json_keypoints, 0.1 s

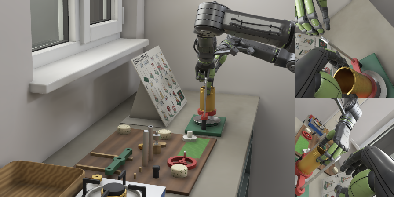R 549 -80 206, 11 58 -81, -15 81 57, 30, tips 15 25 124, 21 69 126, 4 69 125, -12 70 122, -28 72 109. L 489 50 155, -1 1 -100, -49 87 1, 52, tips 15 -11 124, 24 -77 125, 7 -79 125, -10 -42 57, -22 -41 51. Base. Camera -393 1657 588, 57 -78 -25, -80 -59 2
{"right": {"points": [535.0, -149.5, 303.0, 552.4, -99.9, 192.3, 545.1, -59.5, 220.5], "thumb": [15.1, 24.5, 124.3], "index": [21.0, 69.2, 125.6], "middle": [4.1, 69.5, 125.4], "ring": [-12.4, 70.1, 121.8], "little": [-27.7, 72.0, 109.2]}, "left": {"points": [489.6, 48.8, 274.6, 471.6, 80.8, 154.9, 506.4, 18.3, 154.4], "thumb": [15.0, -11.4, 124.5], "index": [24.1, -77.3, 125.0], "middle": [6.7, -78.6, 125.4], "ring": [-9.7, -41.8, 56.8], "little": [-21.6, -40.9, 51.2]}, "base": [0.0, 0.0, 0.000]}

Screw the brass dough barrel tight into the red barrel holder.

{"right": {"points": [534.9, -149.1, 303.1, 552.3, -99.6, 192.3, 544.9, -58.9, 220.7], "thumb": [15.1, 24.7, 124.3], "middle": [4.1, 69.7, 125.4], "ring": [-12.5, 70.0, 121.8], "little": [-27.7, 71.9, 109.2]}, "left": {"points": [488.4, 48.9, 275.0, 480.3, 77.2, 155.2, 495.4, 22.2, 154.8], "thumb": [15.6, -35.5, 121.0], "index": [22.7, -66.3, 123.2], "middle": [6.5, -65.0, 122.2], "ring": [-10.3, -42.3, 56.4], "little": [-21.2, -40.9, 51.1]}}
